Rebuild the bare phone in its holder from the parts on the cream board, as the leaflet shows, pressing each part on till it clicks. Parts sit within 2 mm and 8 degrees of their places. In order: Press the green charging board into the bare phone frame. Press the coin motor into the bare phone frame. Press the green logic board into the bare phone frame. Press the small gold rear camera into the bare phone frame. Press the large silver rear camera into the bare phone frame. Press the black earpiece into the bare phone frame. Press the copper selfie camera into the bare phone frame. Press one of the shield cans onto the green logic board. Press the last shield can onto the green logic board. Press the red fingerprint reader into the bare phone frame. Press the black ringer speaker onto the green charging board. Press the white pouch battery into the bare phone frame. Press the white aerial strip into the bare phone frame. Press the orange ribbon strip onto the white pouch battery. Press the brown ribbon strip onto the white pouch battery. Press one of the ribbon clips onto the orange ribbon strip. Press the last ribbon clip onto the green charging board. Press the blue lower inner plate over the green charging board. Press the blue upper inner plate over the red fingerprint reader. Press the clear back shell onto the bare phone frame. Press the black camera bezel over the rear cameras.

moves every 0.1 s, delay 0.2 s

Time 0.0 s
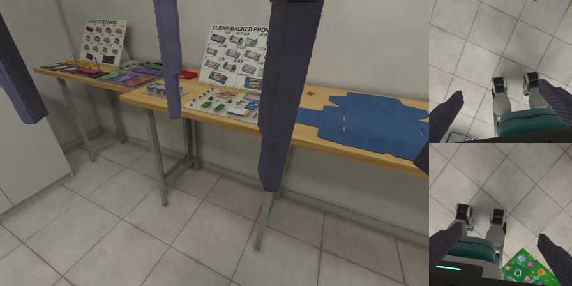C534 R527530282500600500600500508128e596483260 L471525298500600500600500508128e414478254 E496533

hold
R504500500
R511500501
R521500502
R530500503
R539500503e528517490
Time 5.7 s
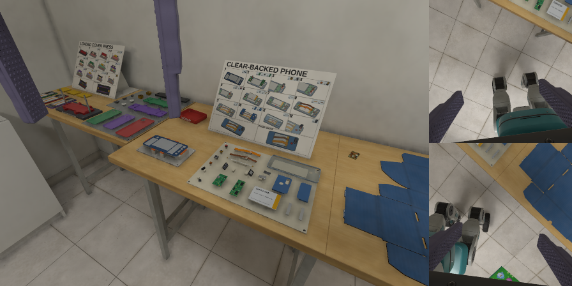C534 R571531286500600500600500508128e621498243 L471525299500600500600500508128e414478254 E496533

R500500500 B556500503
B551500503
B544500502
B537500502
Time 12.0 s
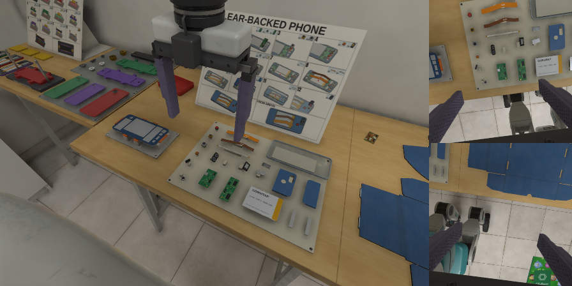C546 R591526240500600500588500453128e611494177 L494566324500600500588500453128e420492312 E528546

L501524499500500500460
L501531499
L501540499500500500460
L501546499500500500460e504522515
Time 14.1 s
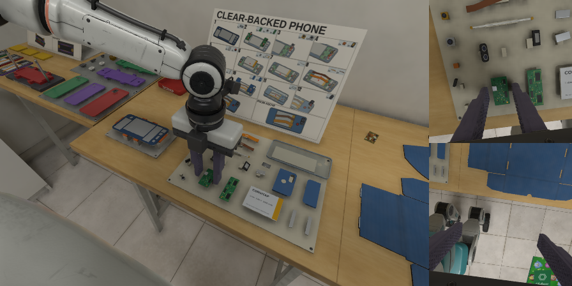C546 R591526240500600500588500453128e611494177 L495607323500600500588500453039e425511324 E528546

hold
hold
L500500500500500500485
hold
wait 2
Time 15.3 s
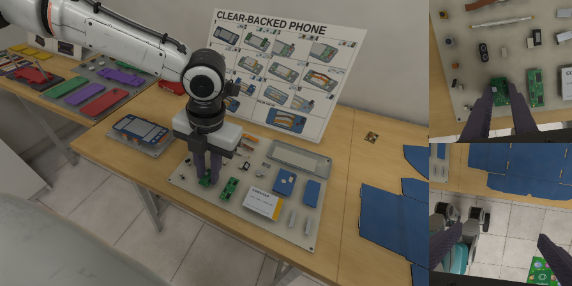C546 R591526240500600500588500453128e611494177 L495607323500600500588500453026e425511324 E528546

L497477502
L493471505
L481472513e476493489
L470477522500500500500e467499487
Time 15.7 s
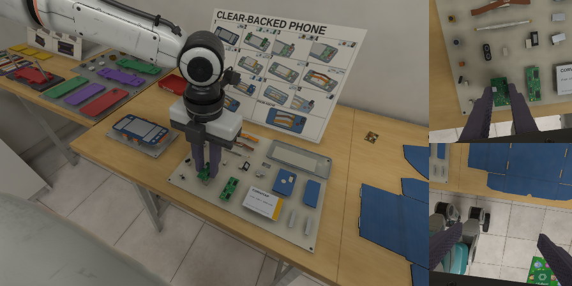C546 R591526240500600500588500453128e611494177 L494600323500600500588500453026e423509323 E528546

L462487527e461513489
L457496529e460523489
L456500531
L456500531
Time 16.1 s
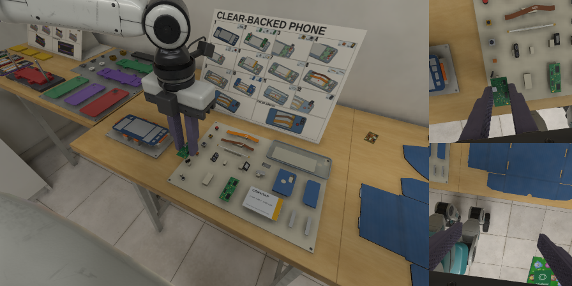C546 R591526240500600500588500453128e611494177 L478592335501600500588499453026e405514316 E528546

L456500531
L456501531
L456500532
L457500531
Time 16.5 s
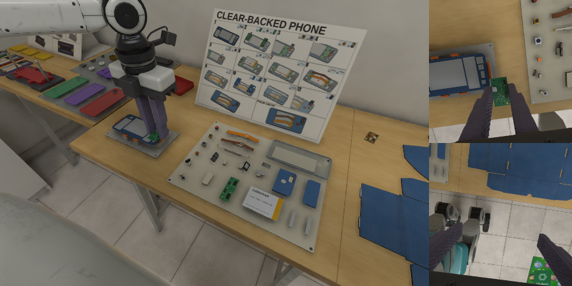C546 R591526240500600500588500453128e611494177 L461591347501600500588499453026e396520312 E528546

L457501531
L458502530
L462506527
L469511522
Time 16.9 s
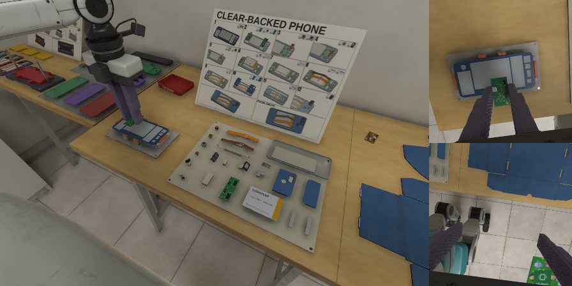C546 R591526240500600500588500453128e611494177 L439592362501600499588499453026e388526307 E528546

L480516515
L491517508501499500500
L498513503
L500508501
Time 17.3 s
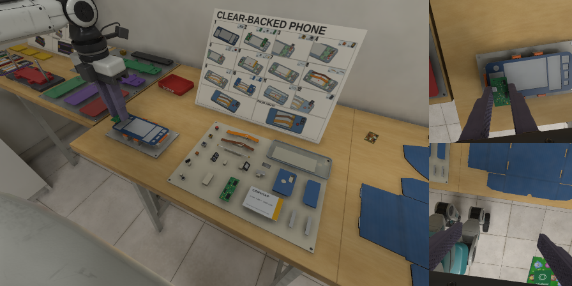C546 R591526240500600500588500453128e611494177 L430598368501600499589499454026e387528306 E528546

hold
hold
hold
L500502500
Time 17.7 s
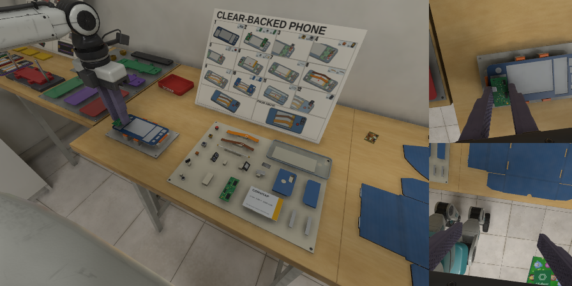C546 R591526240500600500588500453128e611494177 L430600368500600500589500454026e387529306 E528546

L500505501
L500506501
L500505500
L500504500
L500504500500500501506
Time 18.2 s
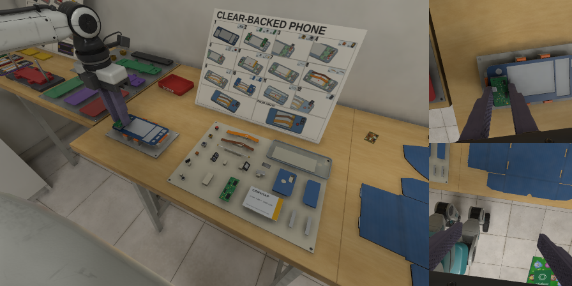C546 R591526240500600500588500453128e611494177 L430602369500600500589500454026e388529306 E528546

L500503500
hold
hold
hold
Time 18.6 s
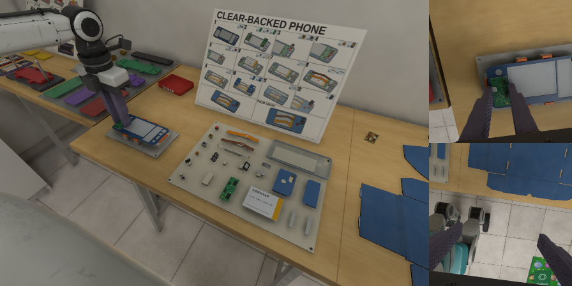C546 R591526240500600500588500453128e611494177 L430603369500600500589500454026e388529307 E528546

hold
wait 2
L500496500
L500491499
L499492497
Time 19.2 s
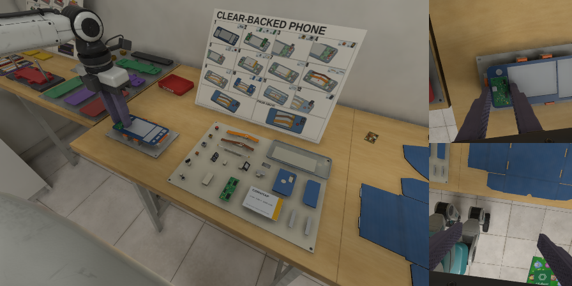C546 R591526240500600500588500453128e611494177 L430603369499600500589501454032e388529307 E528546

L497496494
hold
hold
hold
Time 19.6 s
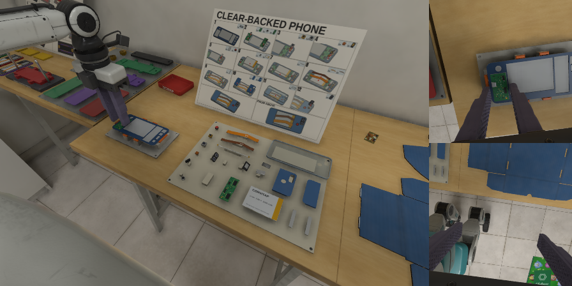C546 R591526240500600500588500453128e611494177 L429600367500600500589501454032e387530306 E528546

L500500499500501500468
hold
hold
hold
hold
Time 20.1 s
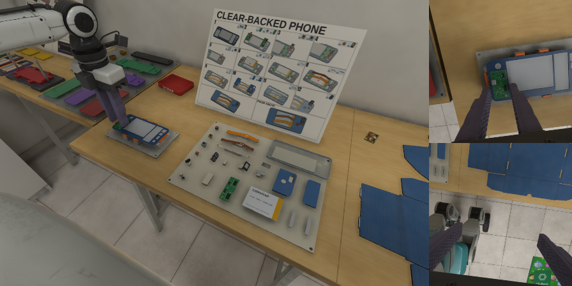C546 R591526240500600500588500453128e611494177 L429600367500600500588500453032e386530305 E528546

hold
hold
hold
L500502500
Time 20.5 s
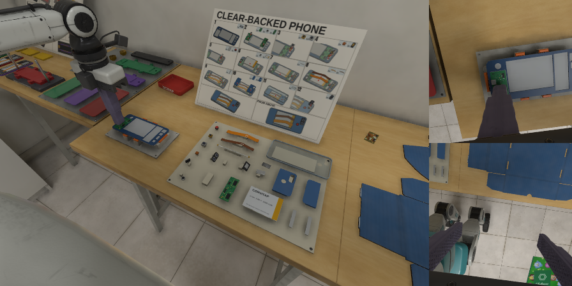C546 R591526240500600500588500453128e611494177 L429600367500600500588500453000e386530305 E528546

L500506500
L500508500
L500508500
L500508500
L500512500
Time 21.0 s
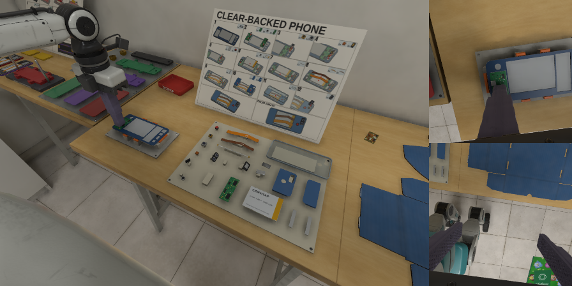C546 R591526240500600500588500453128e611494177 L429603367500600500588500453000e386530305 E528546

L500515500
hold
hold
L500505500499501500500
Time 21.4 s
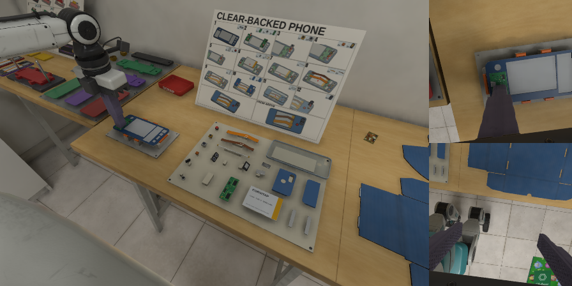C546 R591526240500600500588500453128e611494177 L429604368500600501588501453000e386531306 E528546

L500496500499503500500
L500490500499509500500
L501485499500515500522
L503484497500518500500
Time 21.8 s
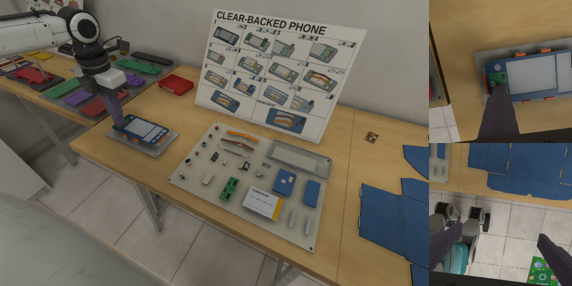C546 R591526240500600500588500453128e611494176 L429602367500600500587500450000e386530305 E528546

L505484496500518500500
L510485492500518500500
L515487487500518500500
L518491483500518500500
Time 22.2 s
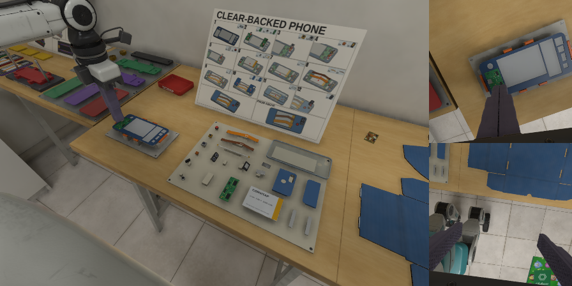C546 R591526240500600500588500453128e611494177 L431595365500600500570500429021e386529305 E528546

L521494482500517499500
L523497481500517500500
L523499480499518500500
L523500480499518500500
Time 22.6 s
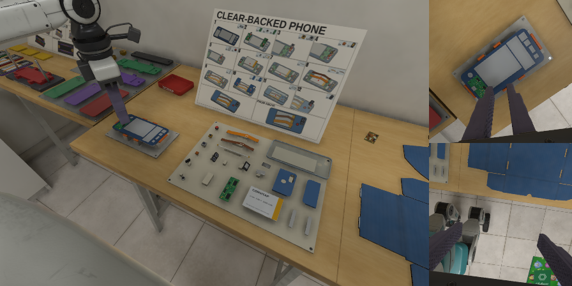C546 R591526240500600500588500453128e611494177 L439592358500600501549500413022e386529305 E528546

L523501480500518500500e504493503
L523501479500518499500e506492504
L523499480499517499500e506495505
L523500480499517500500
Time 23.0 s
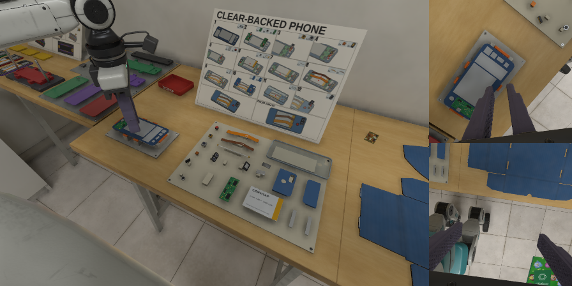C546 R591526240500600500588500453128e611494177 L449592349499600501523501403022e388527306 E528546

L524501480500518500500
L524500480500518499500
L523500479499517499500
L523500480500518500500
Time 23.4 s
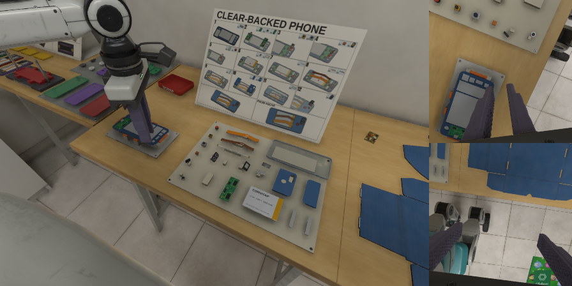C546 R591526240500600500588500453128e611494177 L460592340500600501496501400022e392525310 E528546

L523500480500518500500
L523502480499517500500
L522504481499518499500e515491509
L519507483500518499500
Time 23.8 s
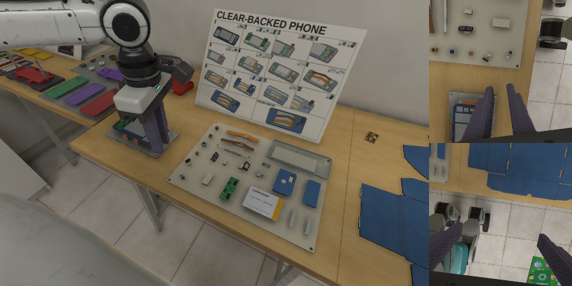C546 R591526240500600500588500453128e611494177 L470592331500600500469500405022e398522314 E528546

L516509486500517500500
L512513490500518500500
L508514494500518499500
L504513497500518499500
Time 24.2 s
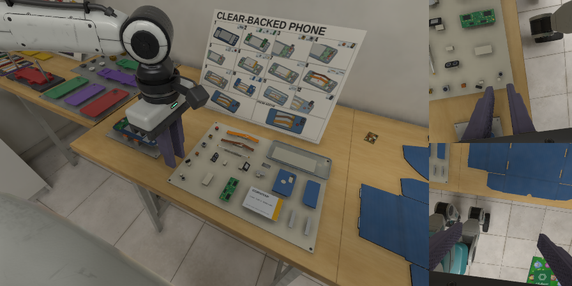C546 R591526240500600500588500453128e611494177 L478595325499600500445500417022e404521318 E528546

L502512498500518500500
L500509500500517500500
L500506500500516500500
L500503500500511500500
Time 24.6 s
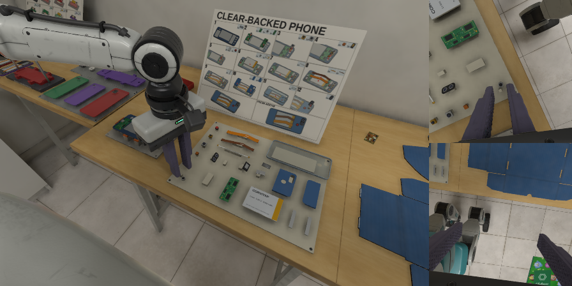C546 R591526240500600500588500453128e611494177 L479601323500600500424500435022e405523319 E528546

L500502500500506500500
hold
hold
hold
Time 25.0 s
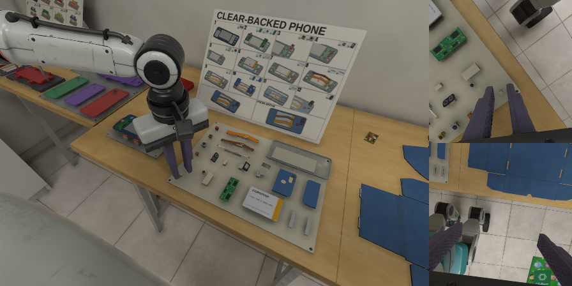C546 R591526240500600500588500453128e611494177 L479603323500600500416500446022e405524319 E528546

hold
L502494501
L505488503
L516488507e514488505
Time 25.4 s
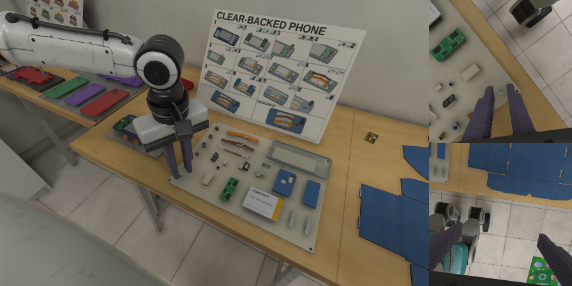C546 R591526240500600500588500453128e611494177 L479602323500600500416500446022e405523319 E528546

L525493510
L528501512
L524508510
L514511506
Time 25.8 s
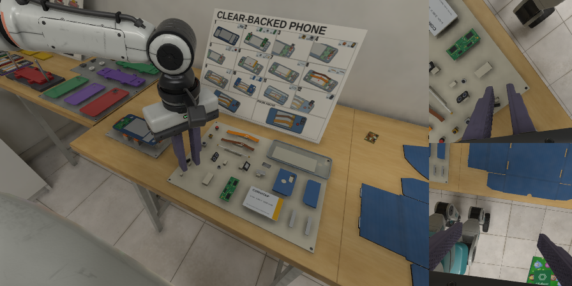C546 R591526240500600500588500453128e611494177 L487598327500600500416500446022e415519323 E528546

L505510502
L501506501
L500502500500500499500
hold
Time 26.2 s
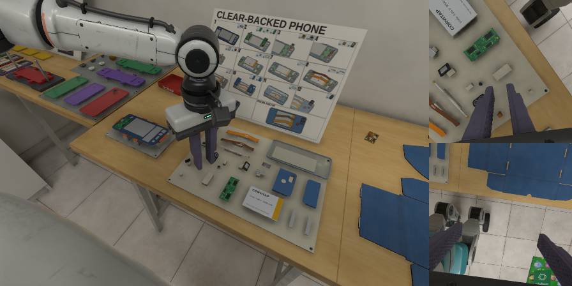C546 R591526240500600500588500453128e611494177 L492602329500600500416500446022e419520325 E528546

hold
L500499500500499500496
L500498500500496500500
L500496501500490500500
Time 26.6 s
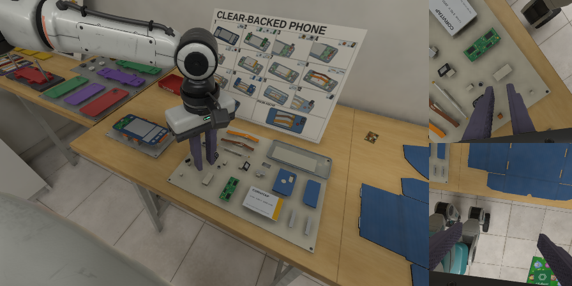C546 R591526240500600500588500453128e611494177 L493602329500600500416500446022e419521325 E528546

L500496501500485500500
L501496500500483500500
L503495500500482500500
L505495501500482500500e506493500
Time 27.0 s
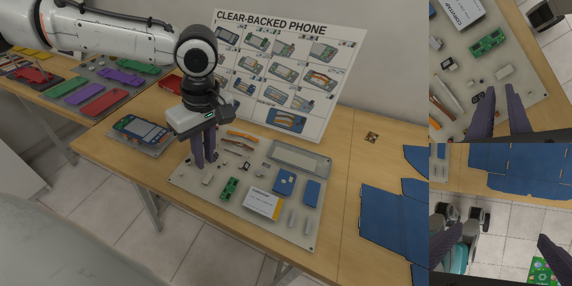C546 R591526240500600500588500453128e611494177 L493601329500600500426500433018e418520325 E528546

L506496502500482500500
L507497502500482500500
L508498503500482500500
L509500503500482500500
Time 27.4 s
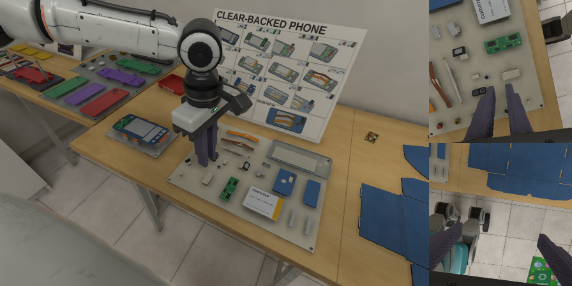C546 R591526240500600500588500453128e611494177 L495599330500600500447500415018e421518325 E528546

L509500502500482500500
L509501502500482500500
L508502502500482500500e511497502
L507503502500482500500e509496501
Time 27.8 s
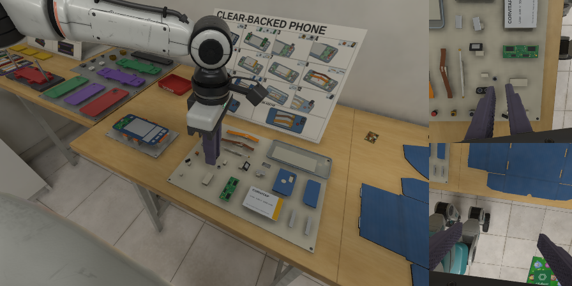C546 R591526240500600500588500453128e611494177 L499598331500600500473500404018e425517326 E528546

L506503502500482500500e507497501
L505504501500482500500
L503504501500482500500
L501504501500482500500
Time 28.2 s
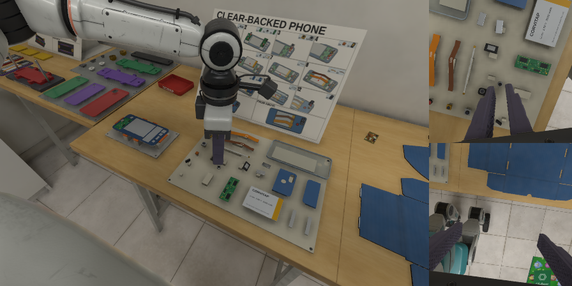C546 R591526240500600500588500453128e611494177 L502600332500600500500500400018e429517326 E528546

L500503500500482500500
L500503500500482500500
L500502500500483500500
L501502500500483500500e501496499
